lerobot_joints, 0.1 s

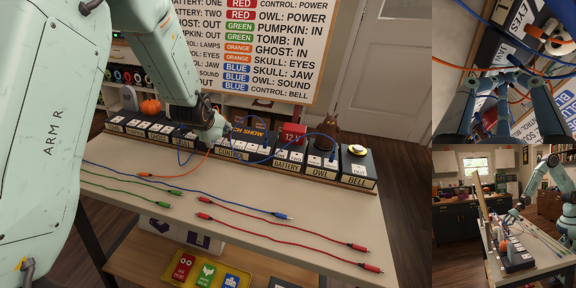R joints -1 21 118 -3 -16 4, 583 12 76, 73 3 -69, 69 -2 73, 3, tips 0 -7 142, 10 3 144, -10 3 144. Torso joints 200. Base. Camera -41 -224 491, 77 30 -56, 36 -93 0
{"j1.pos": -0.8, "j2.pos": 20.9, "j3.pos": 117.5, "j4.pos": -3.1, "j5.pos": -15.5, "j6.pos": 4.5, "grip.pos": 2, "thumb_x.pos": 0.0, "thumb_y.pos": -7.1, "thumb_z.pos": 142.3, "index_x.pos": 10.3, "index_y.pos": 2.5, "index_z.pos": 143.9, "middle_x.pos": -10.2, "middle_y.pos": 3.2, "middle_z.pos": 143.7, "t1.pos": 199.9, "forward.pos": 0.0, "left.pos": 0.0, "turn_left.pos": 0.0}

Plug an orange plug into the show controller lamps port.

{"j1.pos": -1.0, "j2.pos": 20.2, "j3.pos": 114.8, "j4.pos": -3.3, "j5.pos": -8.3, "j6.pos": 4.7, "grip.pos": 14, "thumb_x.pos": 0.0, "thumb_y.pos": -17.6, "thumb_z.pos": 147.0, "index_x.pos": 16.3, "index_y.pos": 9.5, "index_z.pos": 146.9, "middle_x.pos": -16.2, "middle_y.pos": 10.2, "middle_z.pos": 146.7, "t1.pos": 200.0, "forward.pos": 0.0, "left.pos": -0.1, "turn_left.pos": 0.0}
